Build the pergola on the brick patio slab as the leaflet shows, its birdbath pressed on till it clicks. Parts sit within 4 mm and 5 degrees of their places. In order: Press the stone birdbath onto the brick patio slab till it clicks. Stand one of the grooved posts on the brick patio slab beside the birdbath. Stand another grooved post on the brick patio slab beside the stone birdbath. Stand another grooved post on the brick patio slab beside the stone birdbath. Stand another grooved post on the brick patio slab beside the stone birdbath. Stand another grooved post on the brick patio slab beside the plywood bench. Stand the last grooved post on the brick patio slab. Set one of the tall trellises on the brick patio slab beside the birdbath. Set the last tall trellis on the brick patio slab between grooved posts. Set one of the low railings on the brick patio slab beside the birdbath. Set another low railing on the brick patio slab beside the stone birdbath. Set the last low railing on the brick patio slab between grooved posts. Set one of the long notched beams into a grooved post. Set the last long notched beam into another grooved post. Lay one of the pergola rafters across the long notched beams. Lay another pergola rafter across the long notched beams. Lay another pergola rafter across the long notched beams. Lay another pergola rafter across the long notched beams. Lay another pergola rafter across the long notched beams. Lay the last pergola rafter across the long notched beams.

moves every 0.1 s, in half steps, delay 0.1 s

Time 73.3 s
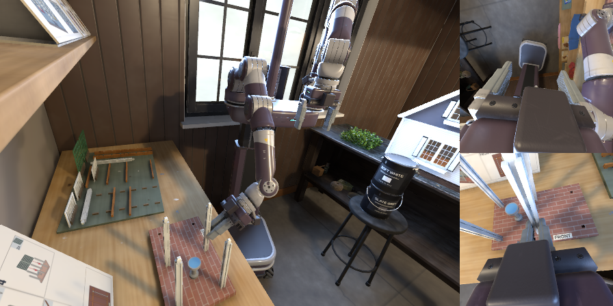C528 R498632363428558463453498588013e530546430 L577554414501600500401501486094e596463472

R498516504
hold
R500502504
hold
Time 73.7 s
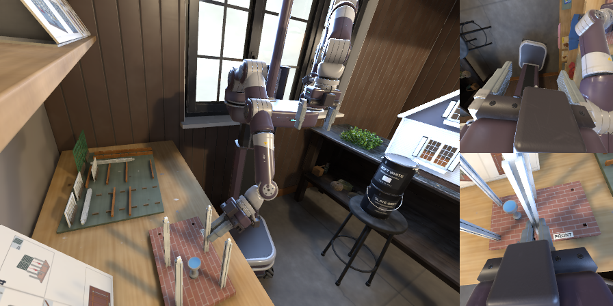C528 R498634364428558462453498588013e530548430 L577554414501600500401501486094e596463471

R498502504501500498512
hold
hold
hold
